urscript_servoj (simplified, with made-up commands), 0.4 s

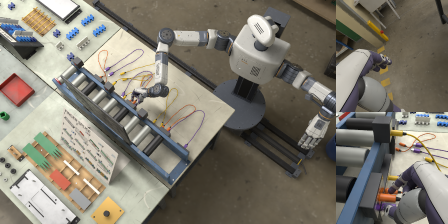R joints 110 57 -115 90 -128 92 -26, 634 -499 123, 56 -19 -80, -32 -95 0, 9, tips 12 31 123, 15 65 126, 7 44 63, -10 43 57, -22 41 51. L joints 129 66 -72 91 91 -110 26, 451 399 417, 0 0 -100, -100 0 0, 96, tips 15 12 123, 21 -106 124, 4 -106 125, -13 -107 122, -28 -104 102. Torso joints 574. Base. Camera 1171 133 1880, -31 -22 -93, -52 85 -3
right: servoj([1.9170, 0.9948, -2.0144, 1.5728, -2.2419, 1.6126, -0.4585])
right: rq_move(232)
right: set_thumb([0.012, 0.031, 0.123])
right: set_index([0.015, 0.065, 0.126])
right: set_middle([0.007, 0.044, 0.063])
right: set_ring([-0.010, 0.043, 0.057])
right: set_little([-0.022, 0.041, 0.051])
left: servoj([2.2459, 1.1480, -1.2513, 1.5941, 1.5919, -1.9176, 0.4530])
left: rq_move(0)
left: set_thumb([0.015, 0.012, 0.123])
left: set_index([0.021, -0.106, 0.124])
left: set_middle([0.004, -0.106, 0.125])
left: set_ring([-0.013, -0.107, 0.122])
left: set_little([-0.028, -0.104, 0.102])
set_torso([0.574])
set_base([0.000, 0.000, 0.0000])

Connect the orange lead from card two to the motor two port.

right: servoj([1.9660, 1.0217, -2.0261, 1.7573, -2.2474, 1.6201, -0.4531])
right: rq_move(218)
right: set_thumb([0.015, 0.027, 0.125])
right: set_index([0.015, 0.067, 0.125])
right: set_middle([0.007, 0.043, 0.070])
right: set_ring([-0.010, 0.042, 0.063])
right: set_little([-0.022, 0.040, 0.058])
left: servoj([2.2456, 1.1474, -1.2516, 1.5929, 1.5914, -1.9173, 0.4523])
set_base([0.000, 0.000, -0.0001])
